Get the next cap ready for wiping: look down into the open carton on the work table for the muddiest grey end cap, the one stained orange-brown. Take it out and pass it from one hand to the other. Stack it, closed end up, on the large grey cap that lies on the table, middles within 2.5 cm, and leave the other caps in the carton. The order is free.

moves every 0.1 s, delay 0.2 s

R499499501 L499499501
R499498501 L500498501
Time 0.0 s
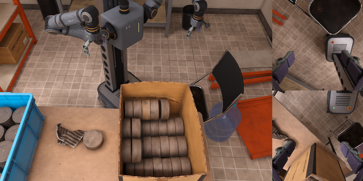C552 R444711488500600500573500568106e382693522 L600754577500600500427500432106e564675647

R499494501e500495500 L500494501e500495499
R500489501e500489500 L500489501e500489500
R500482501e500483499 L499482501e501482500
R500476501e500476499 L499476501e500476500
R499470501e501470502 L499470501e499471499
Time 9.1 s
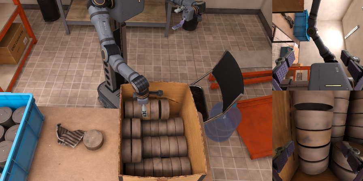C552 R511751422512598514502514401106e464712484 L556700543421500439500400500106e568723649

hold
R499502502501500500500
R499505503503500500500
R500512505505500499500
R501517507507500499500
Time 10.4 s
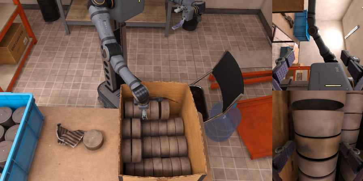C552 R512763426513595527502527404106e466709483 L556700543421500439500400500106e568722650

hold
hold
hold
hold
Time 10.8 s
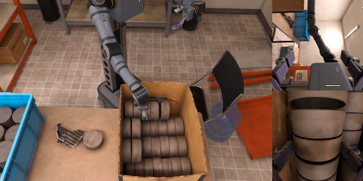C552 R512764427513595528502528404106e467708483 L556700543421500439500400500106e568722650

R499500502
hold
hold
R499500502
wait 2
R499500502500500500490
R499500502500500500490
R499500502500500500490
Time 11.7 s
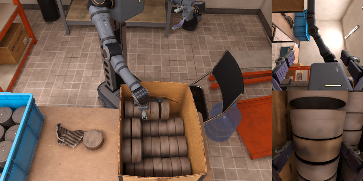C552 R512764427513595528502528404106e467709483 L556700543421500439500400500106e568722650

hold
hold
hold
hold
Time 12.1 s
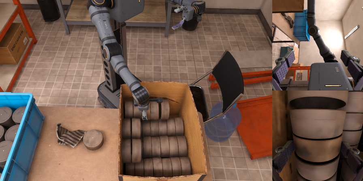C552 R512764427513595528502528404105e467709483 L556700543421500439500400500106e568722650

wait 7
R499499501
R499497501
R499494501
R499491500
R499488499
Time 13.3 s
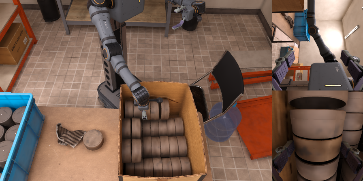C552 R512764427512595528502528404105e467709483 L556700543421500439500400500106e568722650

R499487499
R499488500
R499491500
R499494501500500499500
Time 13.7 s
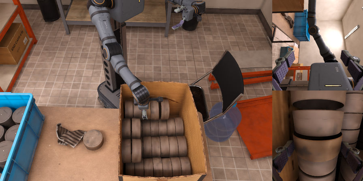C552 R512761426512595528501528404105e467708483 L556700543421500439500400500106e568722650

hold
hold
hold
hold
